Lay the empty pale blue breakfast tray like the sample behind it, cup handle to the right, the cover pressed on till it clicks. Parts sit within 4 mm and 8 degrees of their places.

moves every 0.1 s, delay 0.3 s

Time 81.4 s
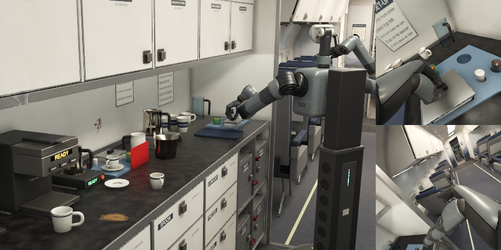C512 R701549979421539547552503586096t517487622i529606623m506607625r482607621e786594940 L576651998500599515591506459007t517465623i525442625m506442625r486457556e582617892

hold
hold
hold
Lt503477491i499512495m500512494
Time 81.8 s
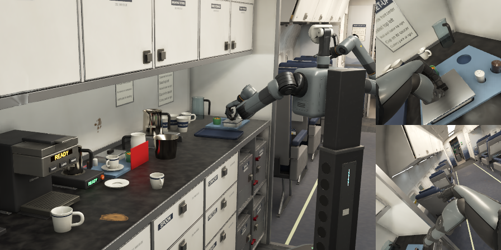C512 R700549980421539547552503585096t517487622i529606623m506607625r482607621e786594940 L575651998501599515591506459007t517466623i525442625m506442625r486457556e582617892

L499502501t500498500i500501500m500501500
Lt500501500i500499500m500499500
Lt500501500i500498500m500499500
Lt500501499m500498499
Lt500501500i500497500m500497500
Lt500506500i501493500m500491500r500501503
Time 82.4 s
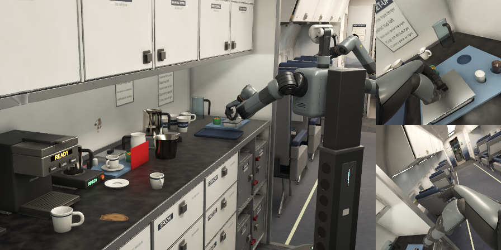C512 R700549980421539547552503585096t517487622i529606623m506607625r482607621e786594940 L575651998501599515591506459012t516469624i525440625m506441625r486457556e582617892

Lt500508500i501493500r500501505
L499494499t501508500m500493500r500501505
L500488499500500499500t501506500m500498500r500501505
L500481497504500497500t500501500i500499500r500501505
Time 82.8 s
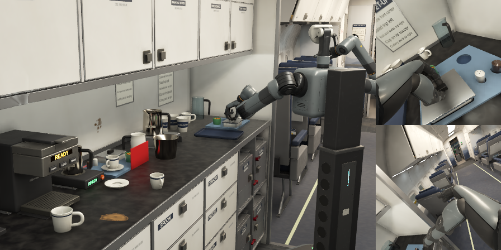C512 R700549980421539547552503585096t517487622i529606623m506607625r482607621e786594940 L575651999500599515591506459023t516473623i525434625m506433625r487458559e582617892

L500477495508500495500t500498500r500501504
L500477492512501493500r500501503
L501480490513501491500t500498500
L502488486513500491500
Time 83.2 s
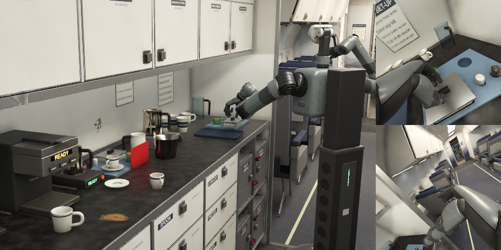C512 R700550981421539547552503585096t517487622i529606623m506607625r482607621e786594940 L575644998504598520591504459029t517477623i525432625m506431625r487459565e581617889

L505495483513500492500e495514468
L505499484511501493500
L504500487507501495500
L502501493504500497500
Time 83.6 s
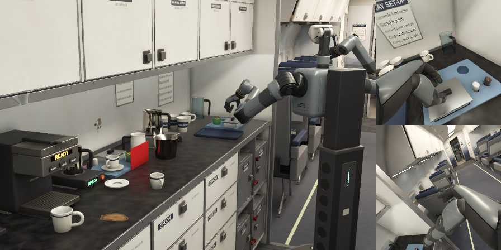C512 R700549980421539547552503586096t517487622i529606623m506607625r482607621e786594940 L577638993516591539591501459027t517475623i525432625m506431625r487460567e578623878

hold
hold
hold
hold
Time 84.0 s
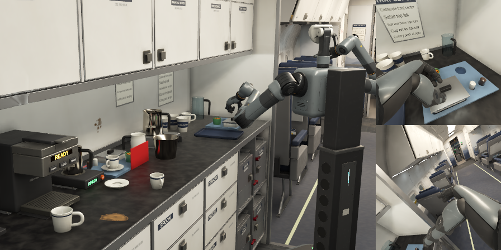C512 R700549980421539547552503586096t517487622i529606623m506607625r482607621e786594940 L578638989521586546591500459027t517475623i525432625m506431625r487460567e578625872

hold
Rr501492501
Rr503463497
Rr505438472
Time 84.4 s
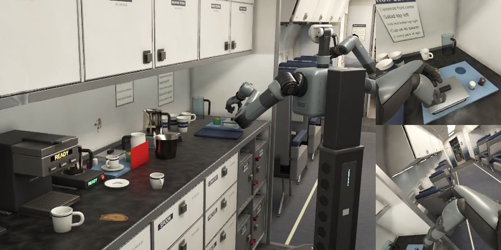C512 R700549980421539547552503585096t517487622i529606623m506607625r482607621e786594940 L578638990521587545591500459027t517475623i525432625m506431625r487460567e578625872

Rr504447451
Rr502473455
Rr500494476
hold
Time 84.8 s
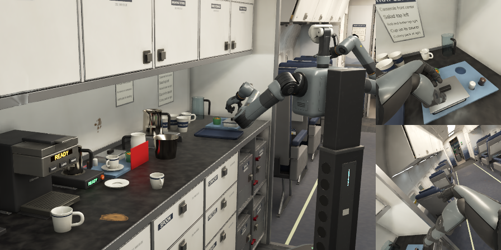C512 R700549980421539547552503585096t517487622i529606623m506607625r487545595e786594940 L578638990521587545591500459027t517475623i525432625m506431625r487460567e578625872

Rr500500495
Rr500501496
R497502500498499503500
R493504499495497507500
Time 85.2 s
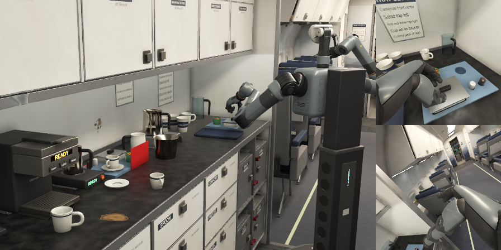C512 R700549980421539547552503585096t517487622i529606623m506607625r487540570e786594940 L578638990521587545591500459027t517475623i525432625m506431625r487460567e578625872

R489505499492495512500r500500499e499507498
R485507499489493517500e499511495
R482508498484492523500e498514494
R480507496479492529500e497517493
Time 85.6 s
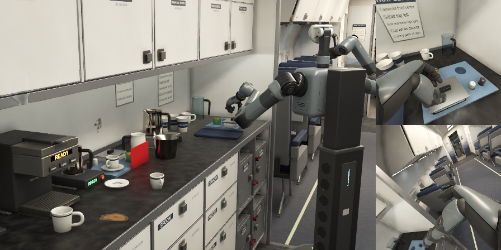C512 R697551980415534541548514587096t517487622i529606623m506607625r487541567e786596940 L578638990521587545591500459027t517475623i525432625m506431625r487460567e578625872

R479506495474491534500e497520490
R480504495468491538500e496522489
R483500496462491542500e494524488
R487496499456492546500e493526486 L500499500
